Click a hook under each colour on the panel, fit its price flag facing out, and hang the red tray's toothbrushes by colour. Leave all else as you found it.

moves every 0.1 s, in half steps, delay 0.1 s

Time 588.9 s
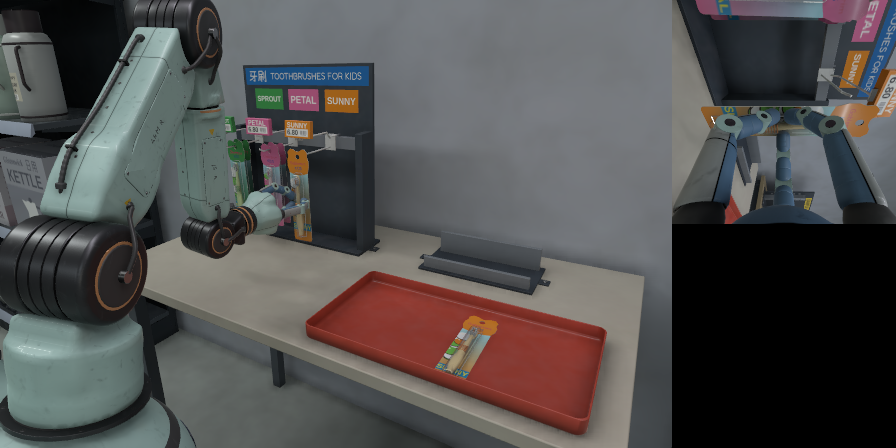C520 R477579498555501583542413473017t500486645i510504645m478512646e445491434

R493494529501504501500
R490494534500506503500
R496498534
R502504530
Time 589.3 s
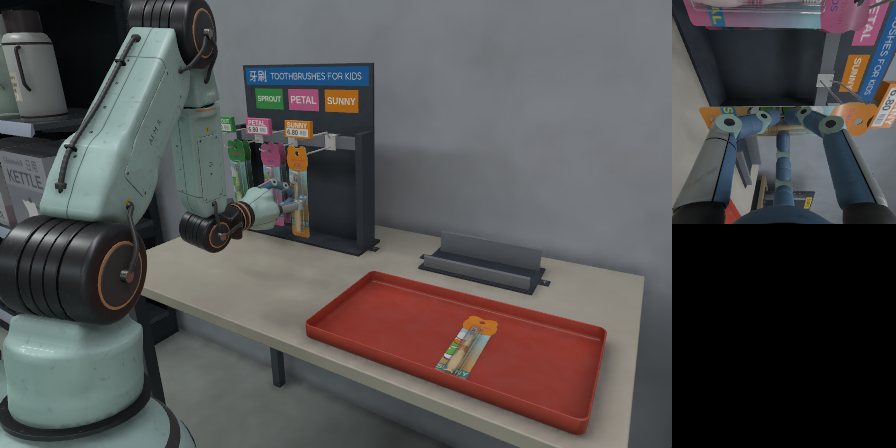C520 R476578503558502582542414472017t500486645i510504645m478512646e443491435

R509508522
R512510519
R513510518t500501500
R513508521
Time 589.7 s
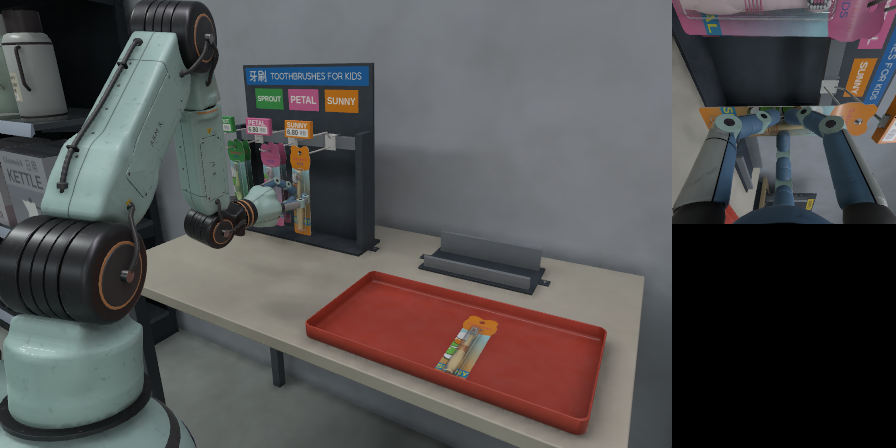C520 R477579509558502581542414471017t500486645i510504645m478512646e443493437

R516504523
R516504526i496501499
R519504529
R521502530
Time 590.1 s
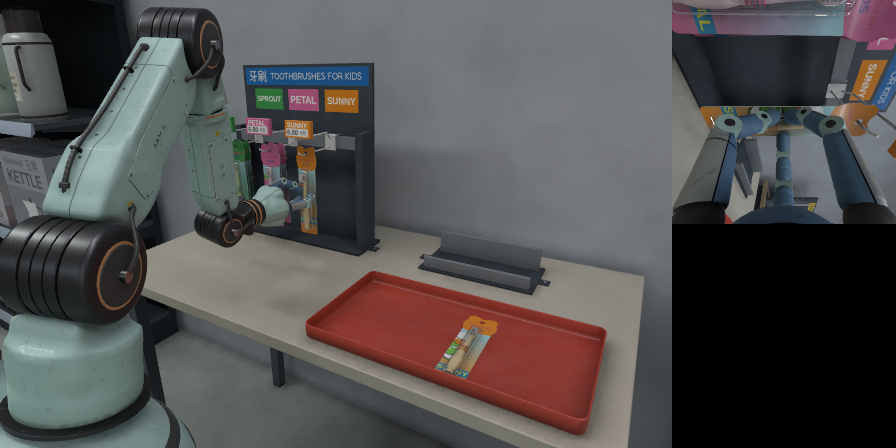C520 R480580514558502581542414472017t500486645i510504645m478512646e445495439

R518502525i496499498
R512500517
R505500510
hold
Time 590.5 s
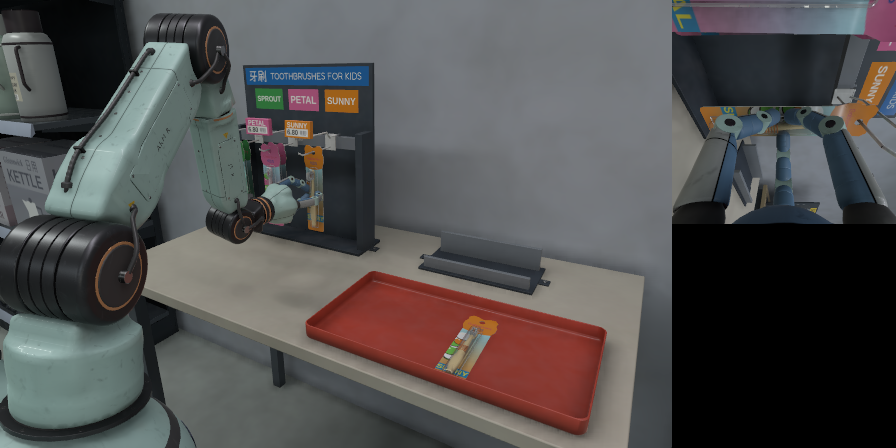C520 R484581520558502581542414472017t500486645i509503645m478512646e446497440

Ri496500499
hold
Ri497500499m505498499
Ri499500500m502499500
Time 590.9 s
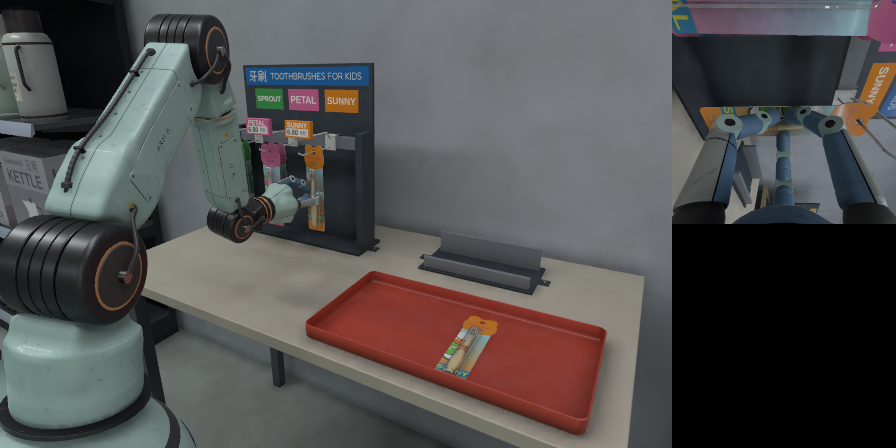C520 R484581520558502581542414472017t500486645i509503645m478512646e446497440

R500502500t500499500i501501500m499501500
Rt500496500i503502500m497502500
Rt500494500i505503499m496503499
R500500497t500481501i520513500m486509499
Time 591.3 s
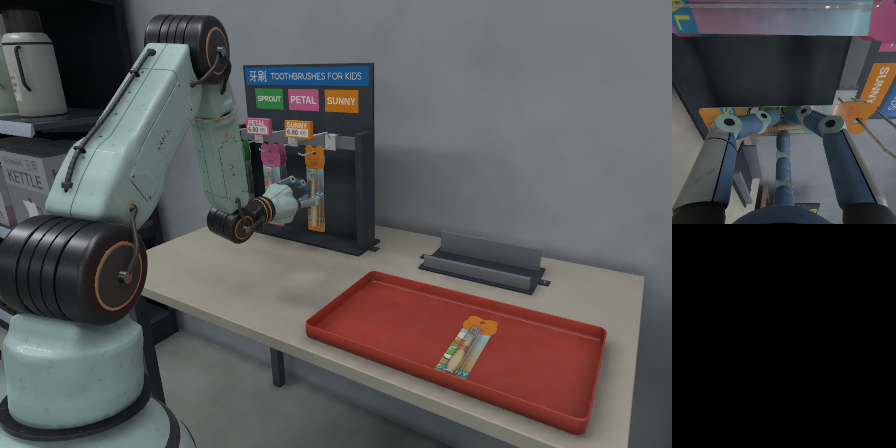C520 R484581520558502581542414472019t500485645i511504646m476513647e446498440

R496500493t500475501i525516501m482511500
R491500483t500479501m487508500
R488500472497502500500i512508501m496503501
R496502458489502503500m502499500
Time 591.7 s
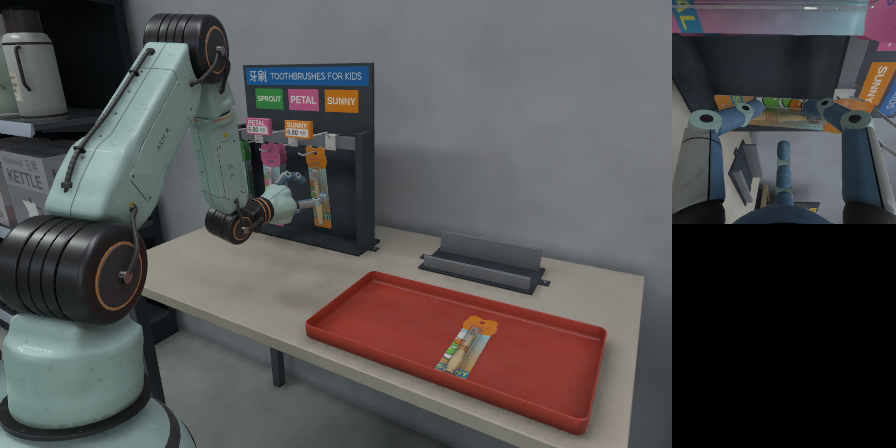C520 R483581518558502581542414472064t500462646i532518646m461522646e446497440

R509506440480502506500t500498500i502502500
R530510424469504510500
R548512416461506513500
R562514413455508516500
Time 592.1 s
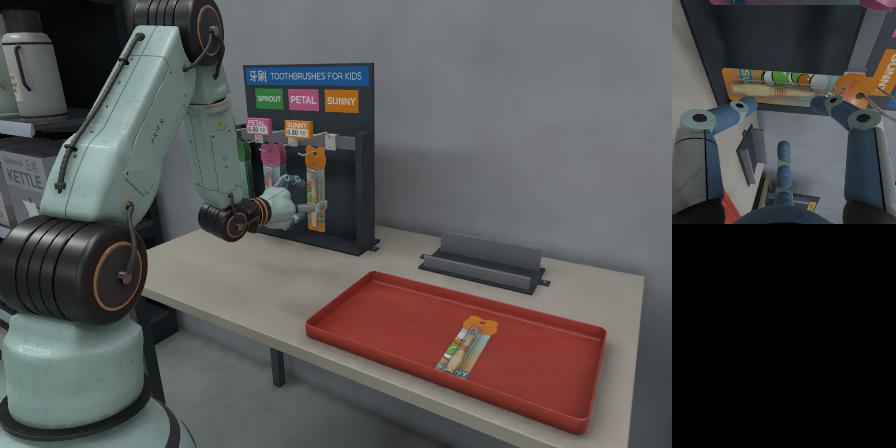C520 R487583503559519578547413486070t500457646i537521646m463521646e447486427

R572516408454508517500
R575516408457508517500
R573516410458508518500
R572518411460508520500
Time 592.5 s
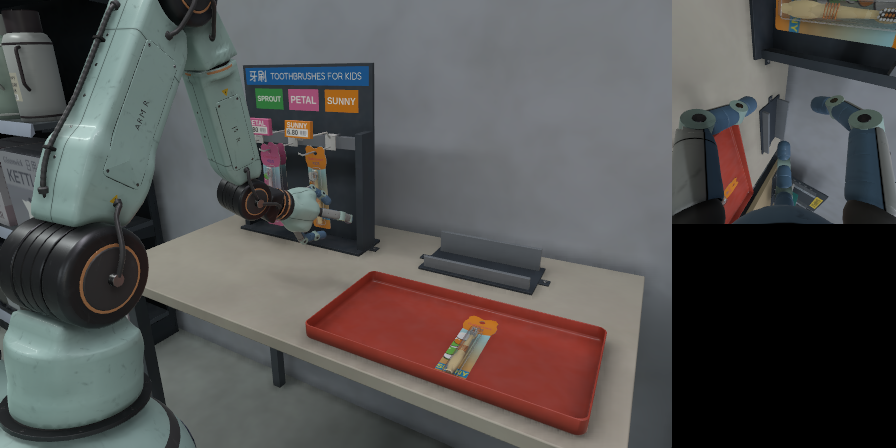C520 R500587485559547566556417509070t500457646i537521646m463521646e449477413

R575518411461508521500
R575518411463508523500
R576518412463508525500
R576518412464508527500
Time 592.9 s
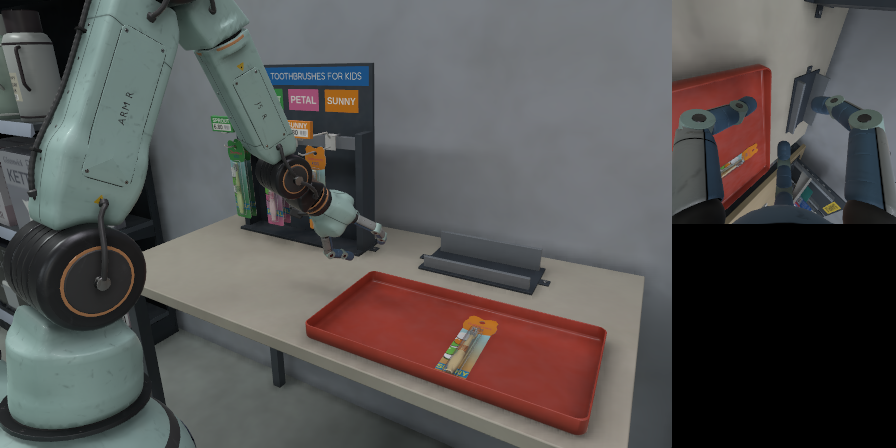C520 R516592465553572546568432527070t500457646i537521646m463521646e450473403

R576518412467506527500
R582520407469504531500
R582522404470502532500
R580522408471502534500
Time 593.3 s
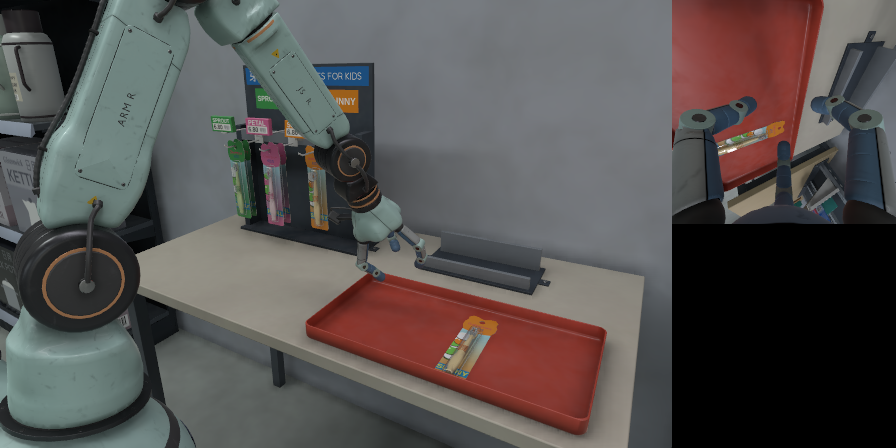C520 R532596445537590524581457539070t500457646i537521646m463521646e458475401

R578522411473500535500
R572520417477500533500
R560518430484500529500
R543512448488500522500
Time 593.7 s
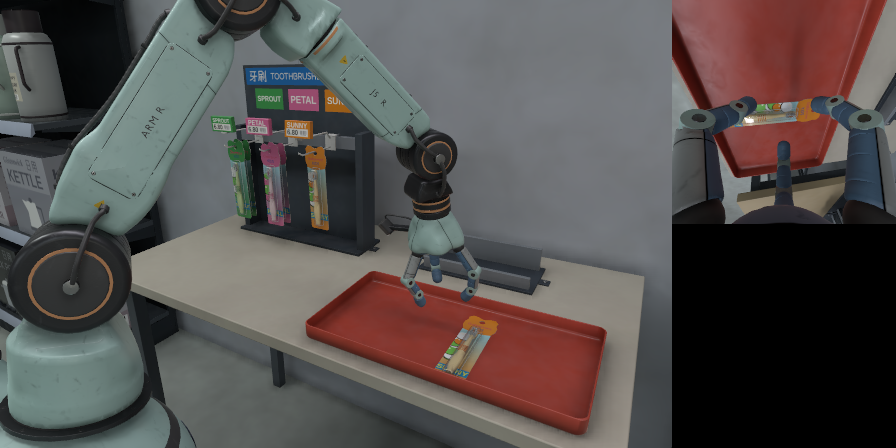C520 R548600425512599506589487544070t500457646i537521646m463521646e475484401

R529508466492498514500
R514504485
hold
hold
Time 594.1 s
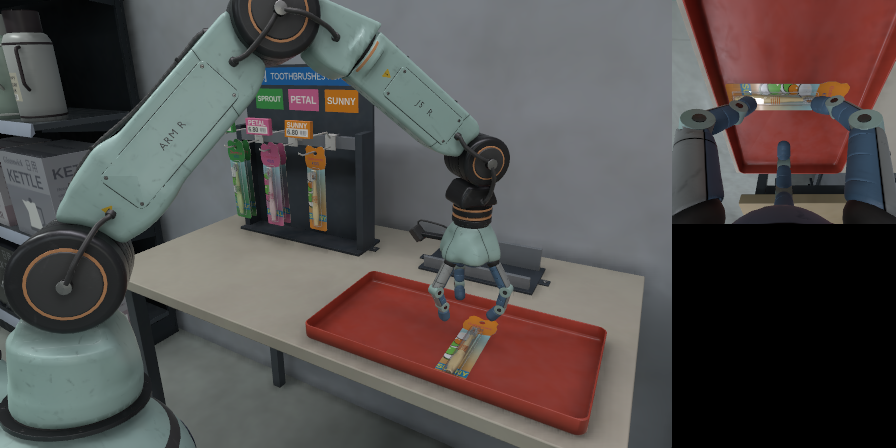C520 R554602417500600500589500545070t500457646i537521646m463521646e484490399

hold
hold
hold
R500500500
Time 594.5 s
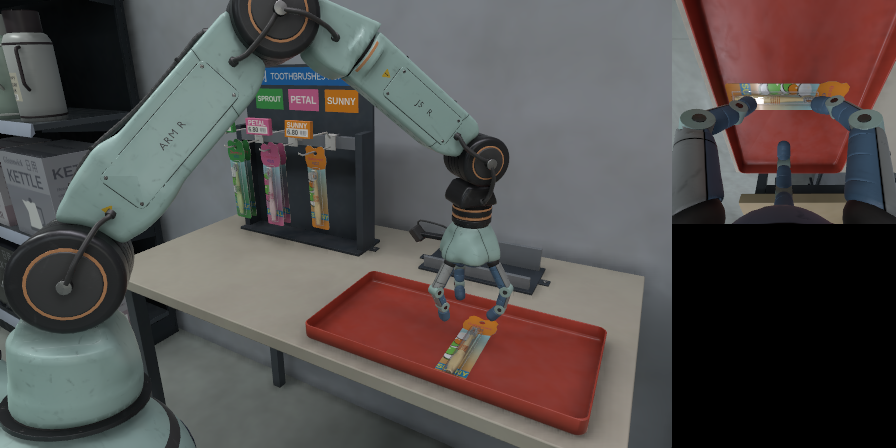C520 R554602417500600500589500545070t500457646i537521646m463521646e484490399

hold
Rt500502500i498499500m502499500
R500506500t500504500i496498500m504498500
R500514500t500505500m504498500
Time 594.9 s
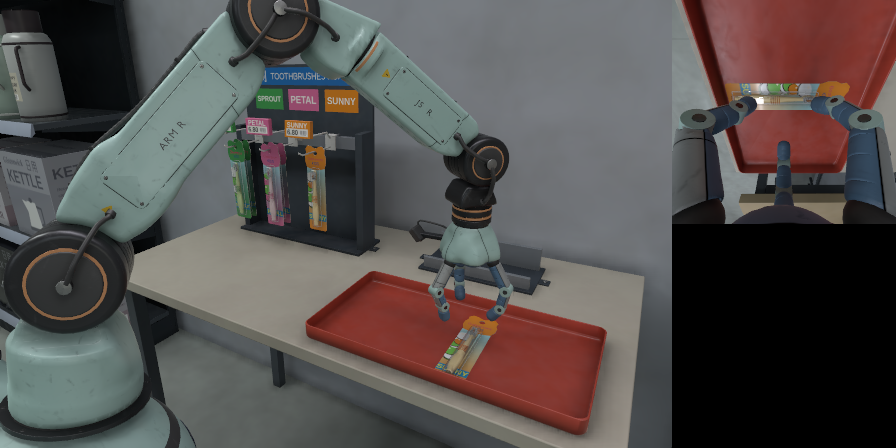C520 R554602417500600500589500545069t500457646i537521646m463521646e484490399

R500528500t500505500i496498500m504498500
R500540500t500504500i496498500m504498500
R501546501t500504500i496497500m504498500
R501546501500502500500t500504500i496497500m504498500
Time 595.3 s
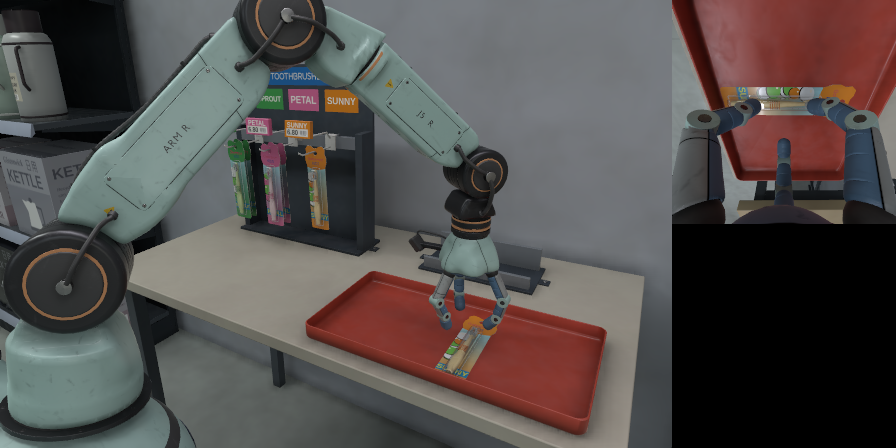C520 R554608417500600500589500545059t500463646i532519646m468519646e486492400

R500542500t500504500i496497500m504498500
R499534499t500504500i496498500m504498500
R500524500t500504500i496498500m504498500
R500516500t500504500i496498500m504498500
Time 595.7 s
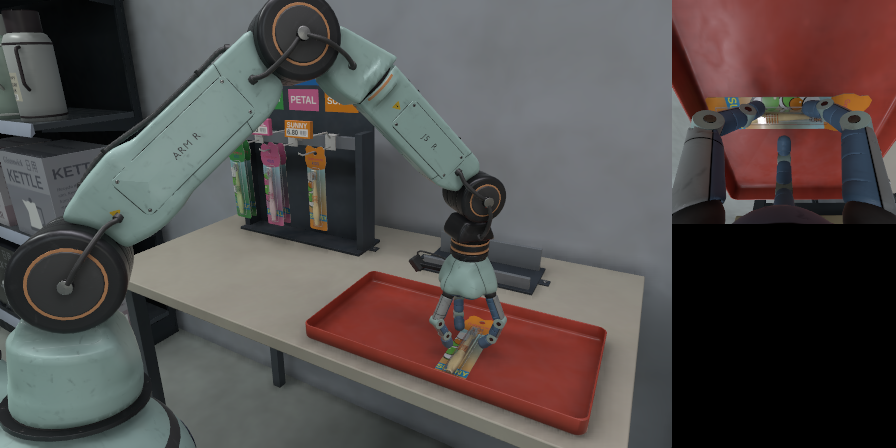C520 R554618417500600500590500545047t500468646i527516646m473516646e490497402

R500510500t500504500i496498500m504497500
Rt500504500i496498500m504497500
Rt500504500i496498500m504497500
Rt500504500i496498500m504498500
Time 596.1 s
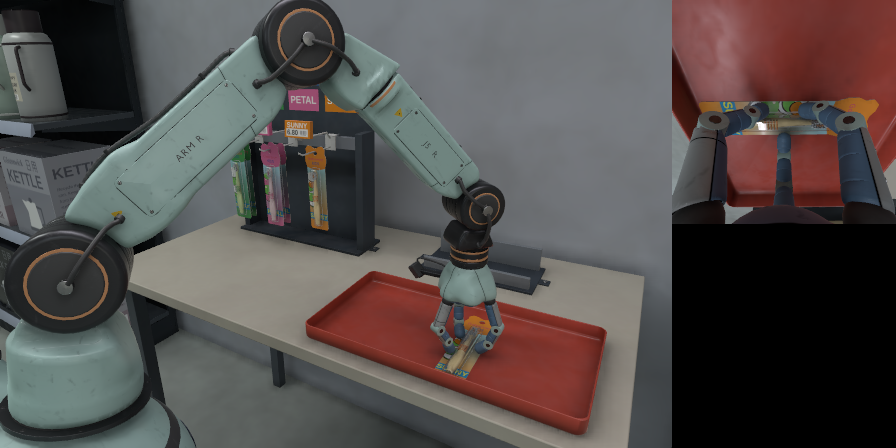C520 R554619417500600500590500545039t500473646i523514646m477513646e491498402

Rt500504500i496498500m504498500
Rt500504500i496498500m504498500
Rt500504500i496498500m504498500
Rt500504500i500499500m500500499
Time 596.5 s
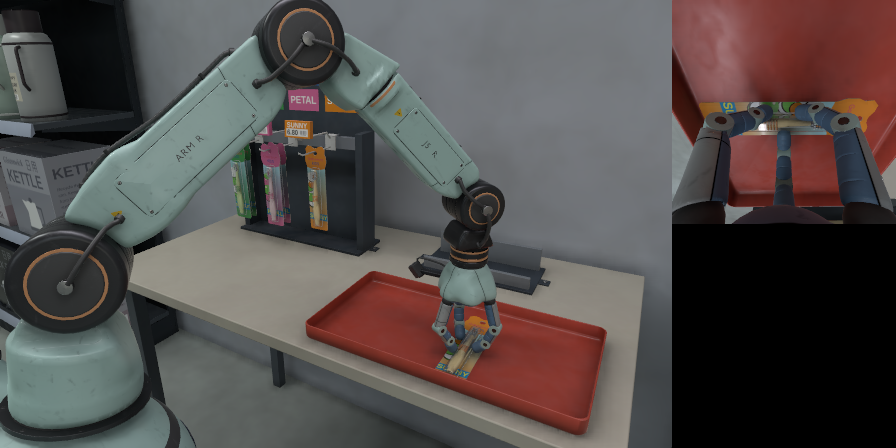C520 R554619417500600500590500545029t500478646i519511647m480511647e491498402

Rt500505500i501500500
Rt500505500
Rt500501499i495498498m505497498
Rt500502498i492496497m509495497
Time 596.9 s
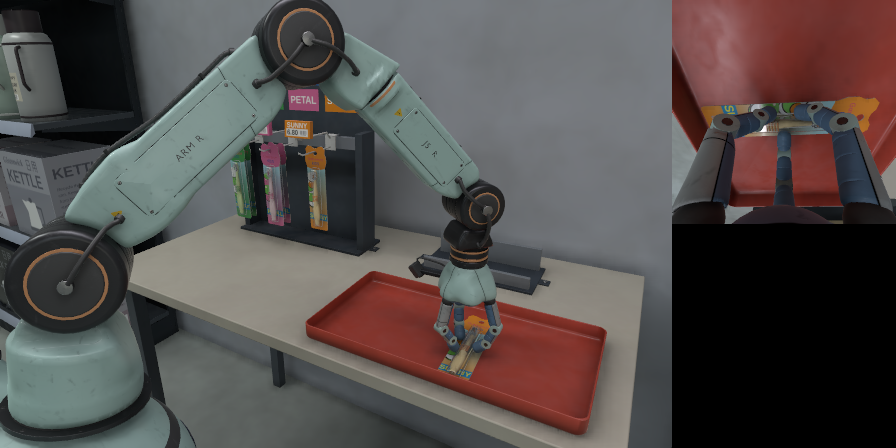C520 R554619417500600500590500545027t500482647i520511647m479512646e491498402

hold
Rt500503499i495498499m508496498
Ri496500499m506496498
Ri496501499
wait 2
R500492500
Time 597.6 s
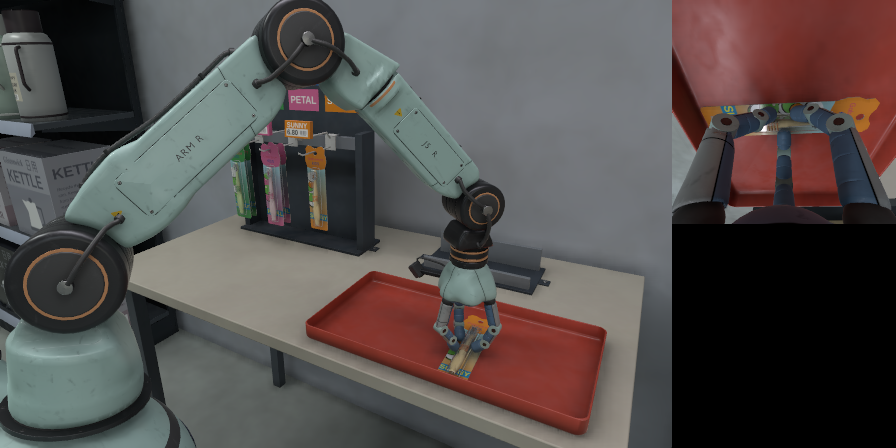C520 R554619417500600500590500545023t500482646i516508646m481511646e491498402

R500482500
R496470504500500497500
R488458513501500493500
R471450531507500484500
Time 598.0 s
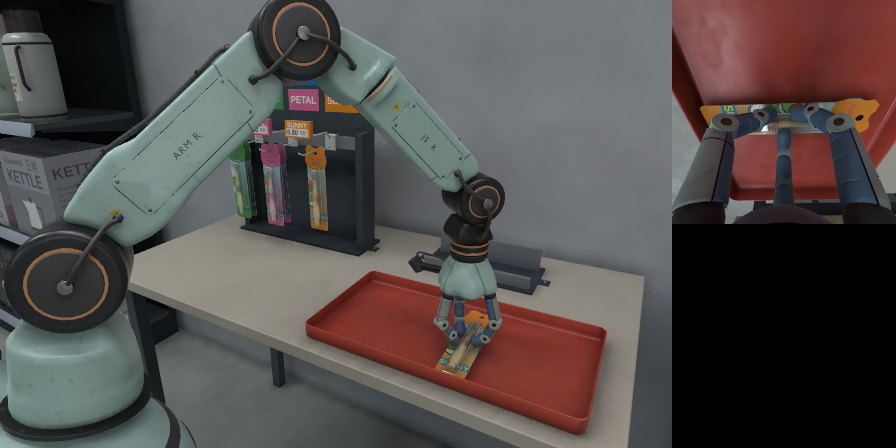C520 R554616417501600500590499544023t500482646i516508646m481511646e489496401

R456450550512502476500i496502499m506496498
R440454567517504467500
R431456580521502460500
R425456583526500461500i496498498
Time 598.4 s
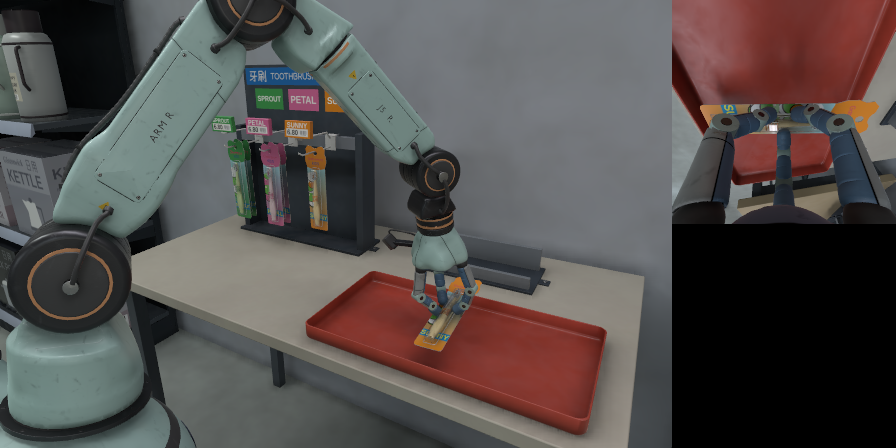C520 R546605428519598508588479542023t500482646i515509646m481511647e474483402

R425458586530500462500
R429462585533498462500
R428464586536496465500
R424464590537494469500
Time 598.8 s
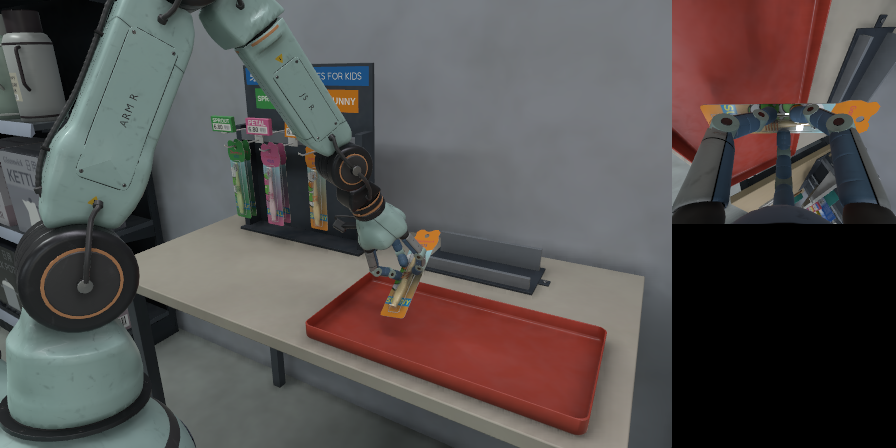C520 R531596447547584527577446535022t500482646i515508645m481511647e456474401

R421466591540492472500
R421470588543492474500
R419474584543490477500
R418478579543488480500
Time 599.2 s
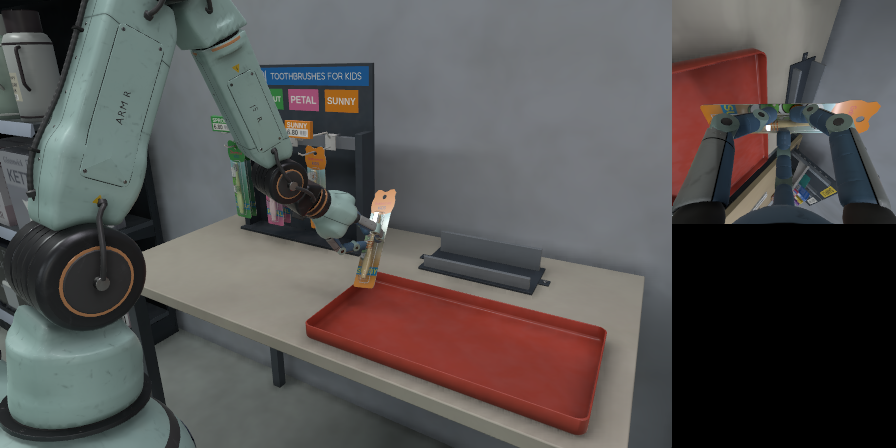C520 R514588466561560551561423518022t500482646i515507645m481511647e449473403

R414480575545486481500i497501499
R409484574546486483500
R409486571545484484500
R413488567543484486500
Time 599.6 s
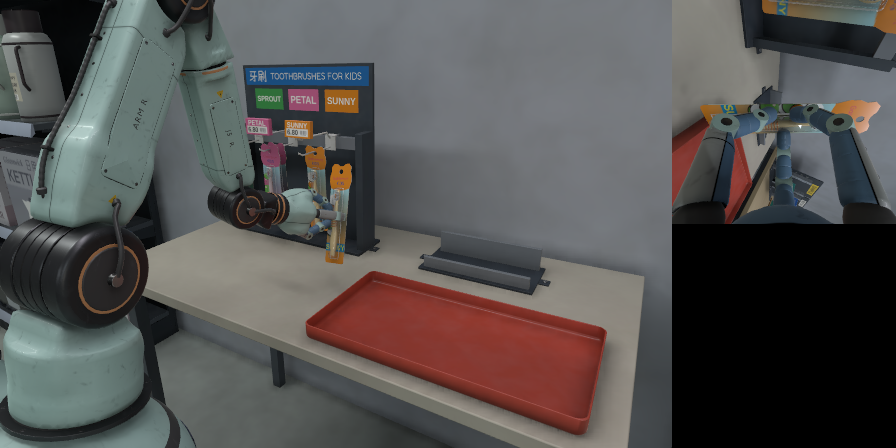C520 R495582483563531571548413496022t500482646i515508645m481511647e449479416

R421488561541486489500
R445492544529488492500
R466496531521492495500
R485500516511496497500
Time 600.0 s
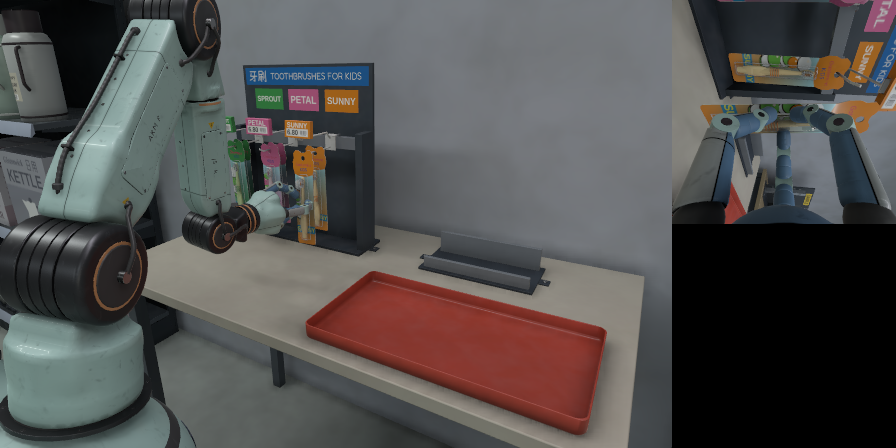C520 R479579496557505582542413476022t500482646i515508645m481511647e446489432

hold
hold
hold
R496498510501502501500
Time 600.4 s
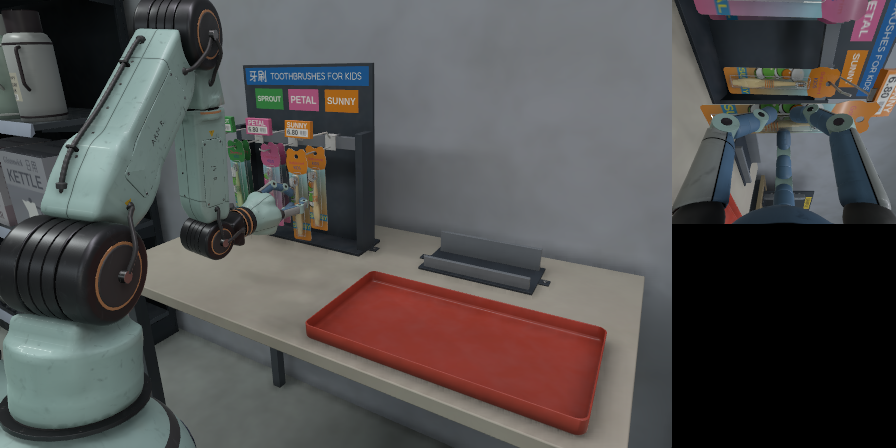C520 R477579498556500583542413472022t500482646i515508645m481511647e445492435

R494496521501504501500
R493496531499506501500
R494496536499506501500
R501500531500504503500i496502499m506496497
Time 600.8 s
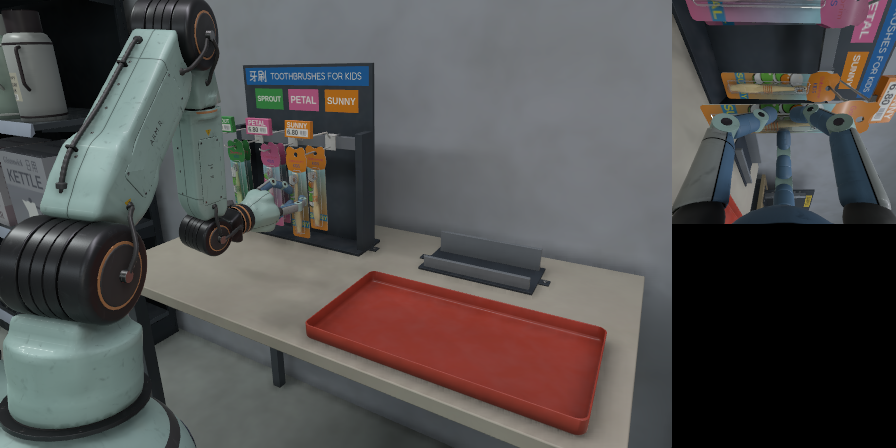C520 R476578502558500582541414471022t500482646i515508645m481511647e443492435

R508506527
R512510522500502500500
R513510521i497498499m507497497
R515508522
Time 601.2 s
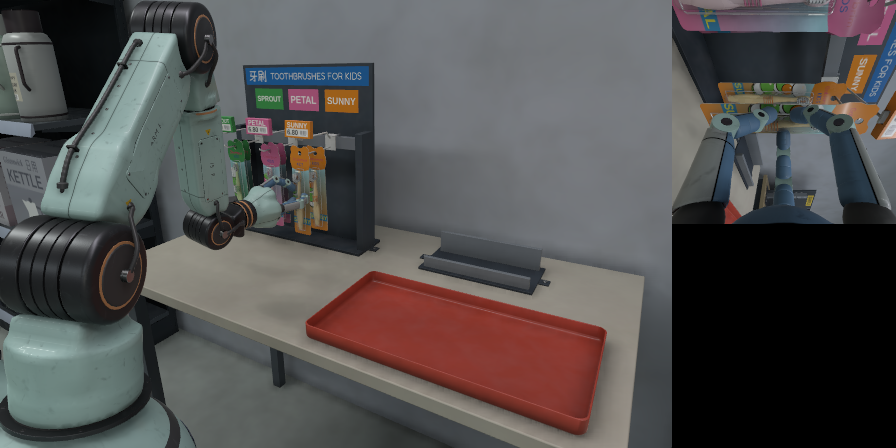C520 R477579508560501580541414470022t500482646i515508645m480510647e443494437

R516508523
R513506521
R511504518
R506502508i496501499m506496498
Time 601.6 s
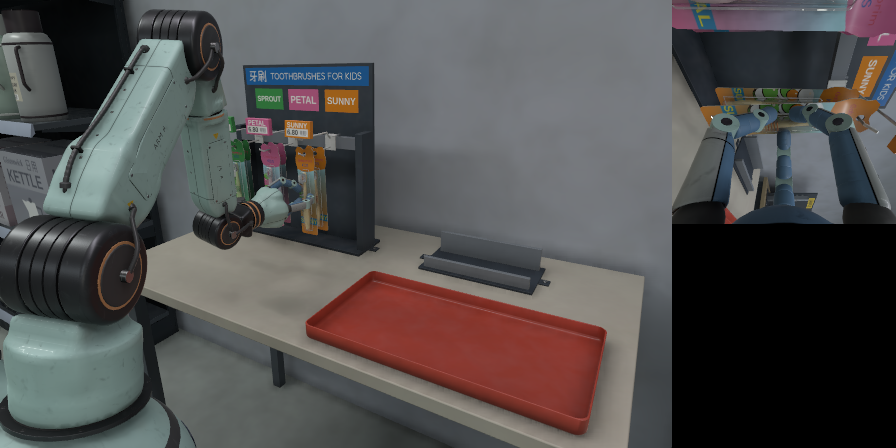C520 R481581513560501580541414470022t500482646i515507645m481511646e444496439

R503500503
hold
hold
R500502500i497500499m505497498
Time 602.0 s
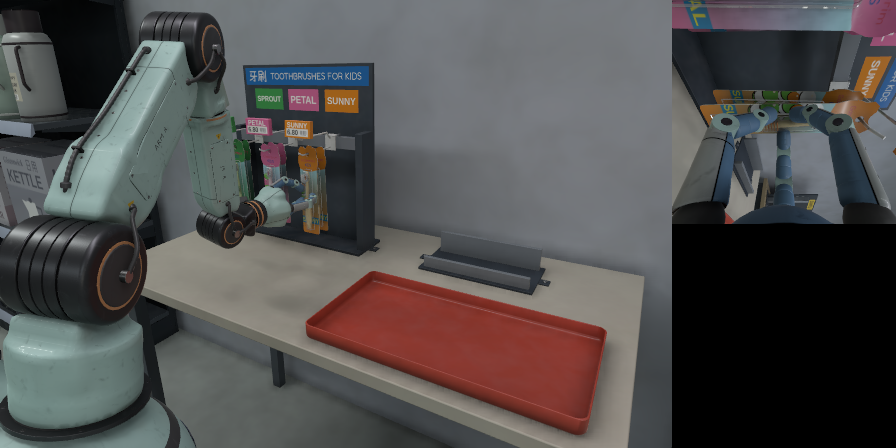C520 R481581514560501580541414470022t500482646i515507645m481511647e445497440

Rt500501500i499500500m502499500
R500502500t500499500i501501500m499501500
R499502499t500497500i503502500m497502500
R497500497t500494500i505503500m496502499
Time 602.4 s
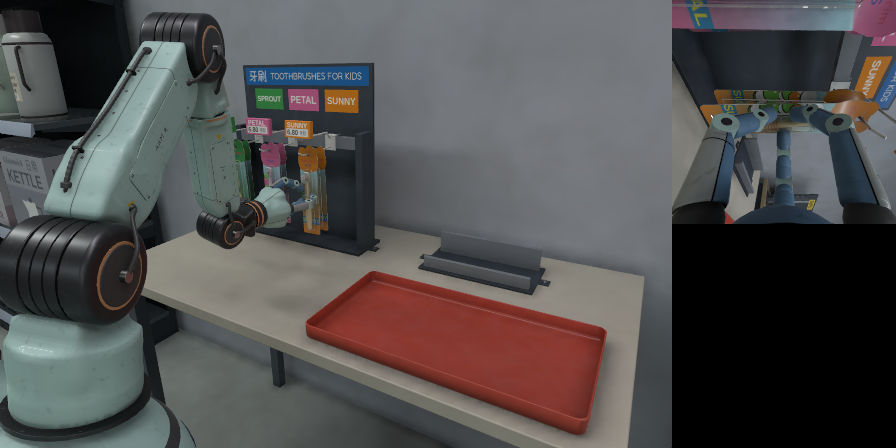C520 R481581514560501580541414470024t500482646i515507645m479511647e445497440

R496500493t500482500i516510501m486508499
R487500482t500472500i525515501m478513499
R478500471t500467500i529518501m473516500
R469500457t500477500m481511500
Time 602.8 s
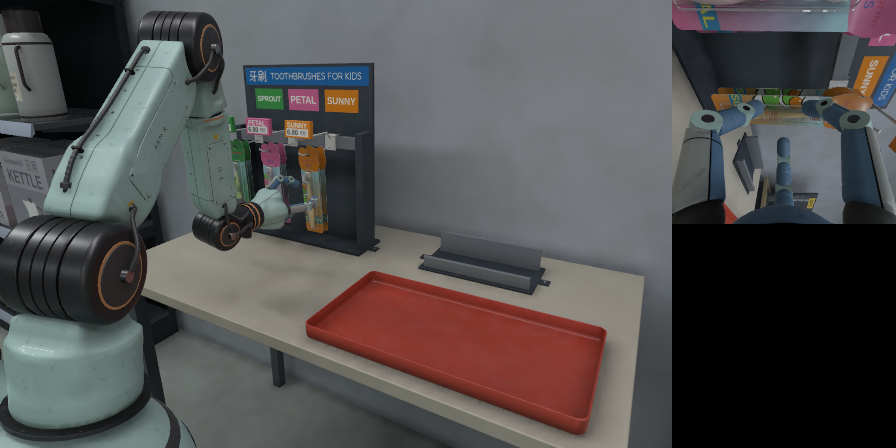C520 R479581511560501580541414470064t500460647i533518647m464520647e444496440

R463500446i513508500m490506500
R461500442
R464500445
R473500458
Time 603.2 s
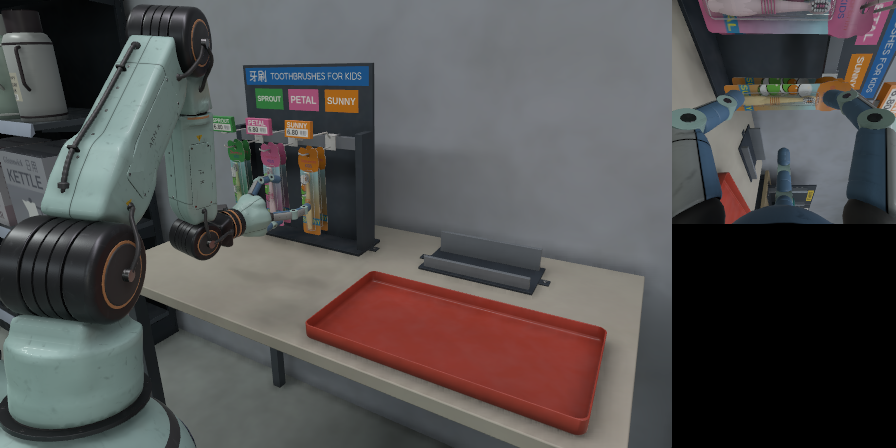C520 R471581500560501580542414470099t500442647i550528647m450528647e440494439

R481500474
hold
R498500496
R500500500
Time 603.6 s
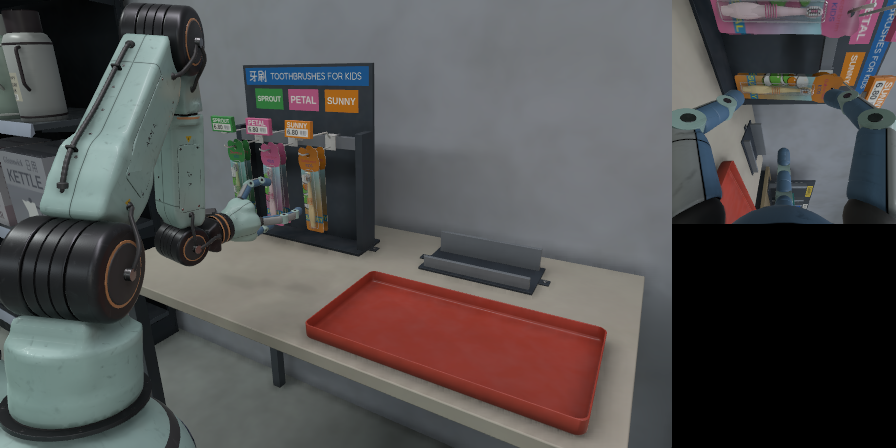C520 R468581495560501580541414470100t500442647i550529647m450528647e438494439

hold
hold
hold
hold
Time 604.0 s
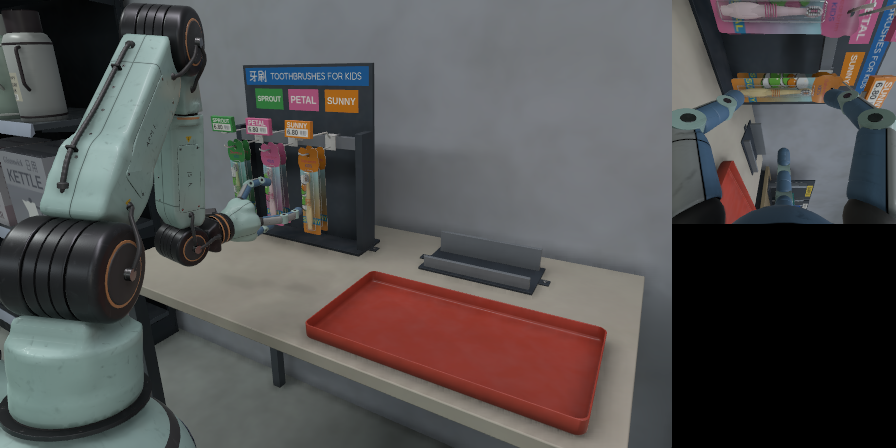C520 R468581495560501580541414470100t500442647i550529647m450528647e438494439

hold
hold
hold
hold
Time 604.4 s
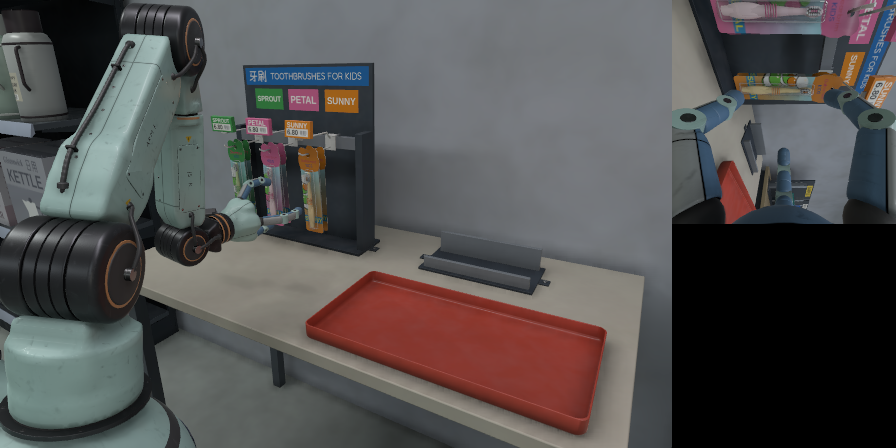C520 R468581495560501580541414470100t500442647i550529647m450528647e438494439

hold
hold
hold
hold
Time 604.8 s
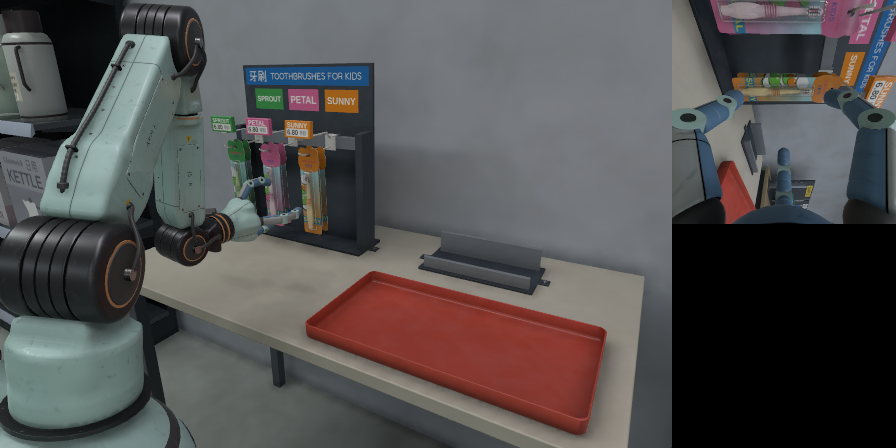C520 R468581495560501580541414470100t500442647i550529647m450528647e438494439

hold
hold
hold
hold
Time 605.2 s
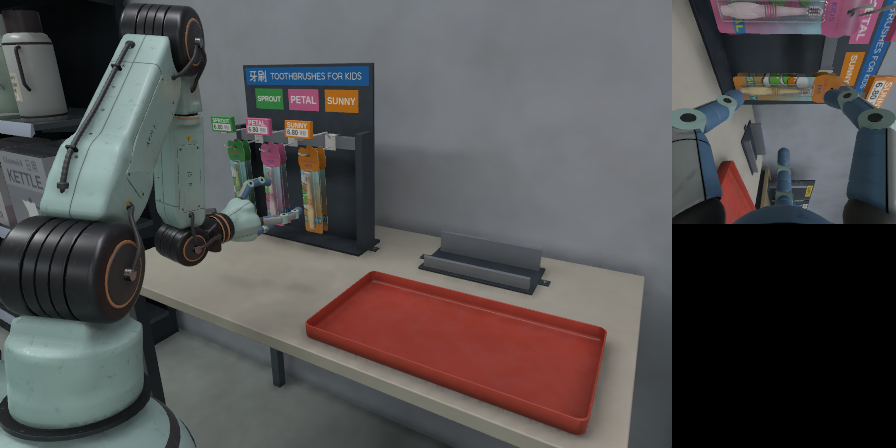C520 R468581495560501580541414470100t500442647i550529647m450528647e438494439

hold
hold
hold
hold
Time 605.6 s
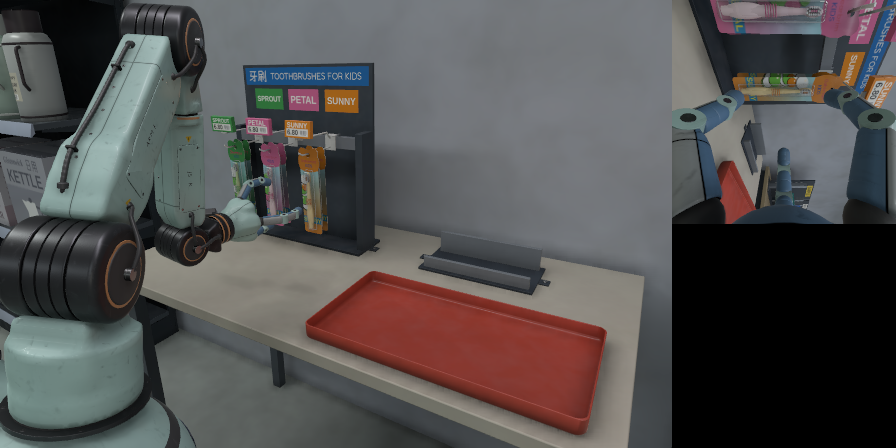C520 R468581495560501580541414470100t500442647i550529647m450528647e438494439

hold
hold
hold
hold
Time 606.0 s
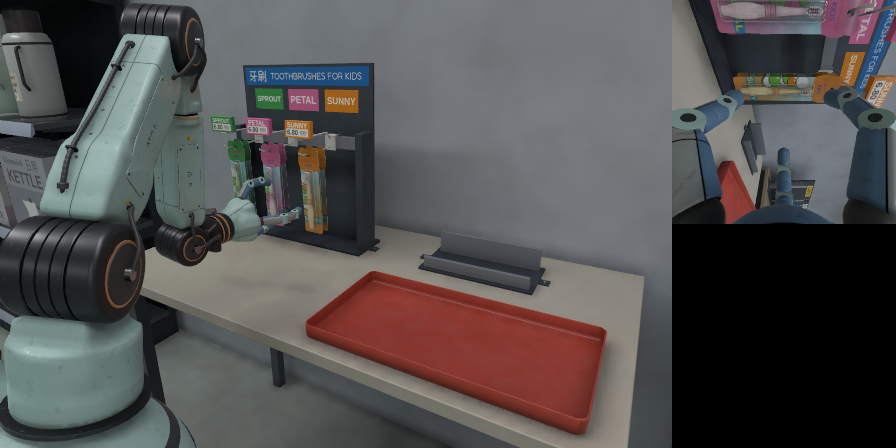C520 R468581495560501580541414470100t500442647i550529647m450528647e438494439

done
